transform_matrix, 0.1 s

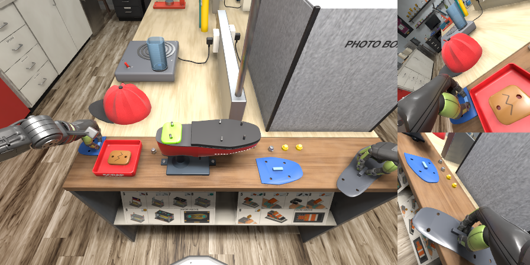R 408 -530 841, 3 1 -100, 86 50 4, 5, tips 14 37 124, 24 56 126, 6 58 125, -10 40 61, -21 40 55. L 505 350 848, 3 -1 -100, -100 1 -3, 2, tips 15 -37 124, 15 -64 125, 6 -43 72, -10 -40 64, -21 -39 58. Base. Head 0 50. Camera 99 -1 1393, 64 0 -77, 0 -100 0
right matrix: -0.505 0.862 0.035 0.408 0.863 0.505 0.014 -0.530 -0.005 0.037 -0.999 0.841; gripper: 0.005; thumb: 0.014 0.037 0.124; index: 0.024 0.056 0.126; middle: 0.006 0.058 0.125; ring: -0.010 0.040 0.061; little: -0.021 0.040 0.055
left matrix: -0.006 -1.000 0.026 0.505 -1.000 0.006 -0.013 0.350 0.013 -0.026 -1.000 0.848; gripper: 0.002; thumb: 0.015 -0.037 0.124; index: 0.015 -0.064 0.125; middle: 0.006 -0.043 0.072; ring: -0.010 -0.040 0.064; little: -0.021 -0.039 0.058
base: 0.000 0.000 0.000
head: -0.001 0.872

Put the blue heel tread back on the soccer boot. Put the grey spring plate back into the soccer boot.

right matrix: -0.505 0.862 0.035 0.407 0.863 0.505 0.015 -0.530 -0.005 0.038 -0.999 0.847; gripper: 0.000; thumb: 0.017 0.055 0.117; index: 0.021 0.045 0.121; middle: 0.006 0.051 0.122; ring: -0.010 0.040 0.058; little: -0.021 0.040 0.053
left matrix: -0.007 -1.000 0.027 0.505 -1.000 0.007 -0.013 0.350 0.013 -0.027 -1.000 0.856; gripper: 0.001; thumb: 0.017 -0.054 0.117; index: 0.018 -0.047 0.119; middle: 0.006 -0.043 0.069; ring: -0.010 -0.040 0.061; little: -0.020 -0.039 0.056
